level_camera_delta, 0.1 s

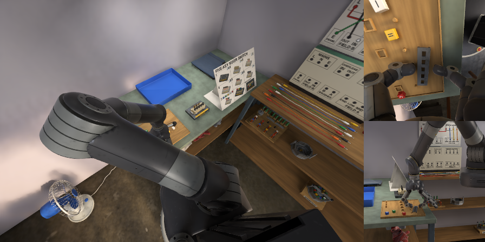R -116 807 394, 2 100 -3, 43 -4 -90, 34, tips 0 -30 158, 30 124 157, 0 27 160, -30 125 157. Camera 830, 0 82 57, 100 0 0

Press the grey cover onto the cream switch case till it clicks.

R500506500500500500499t500500500i500500500m500500500r500499500
